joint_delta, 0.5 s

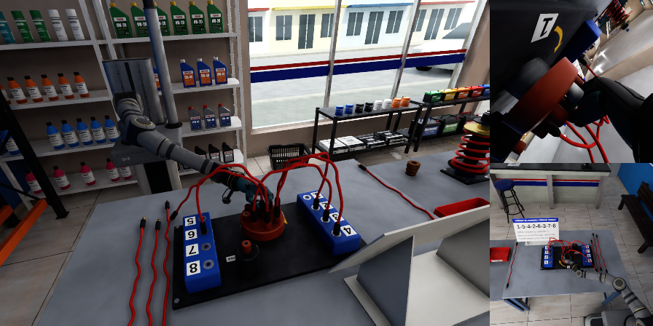R joints -9 98 66 56 -24 -40 -138, 655 404 104, 99 -9 -5, 9 100 4, 10, tips 9 29 103, 18 50 105, 3 51 106. Torso joints 572. Base. Camera 1152 251 531, -85 19 -48, 25 97 -5

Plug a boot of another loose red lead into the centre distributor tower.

R499486490509542507455506t500498500i500503500m499504500
